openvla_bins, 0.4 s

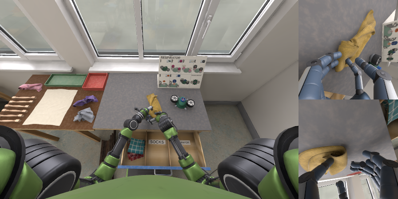R 27 144 874, -54 11 83, -66 55 -51, 73, tips 0 -44 145, 12 43 147, -12 50 144. L 7 103 862, 39 2 92, 50 -85 -19, 36, tips 0 25 145, 12 -24 147, -12 -32 148. Base. Head 0 57. Camera 1601, 0 -54 -84

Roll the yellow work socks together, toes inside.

128 128 128 128 128 128 111 128 128 128 128 128 128 128 124 128 128 128 128 128 128 128 81 128 128 128 128 128 128 128 133 128 128 128 128 128 128
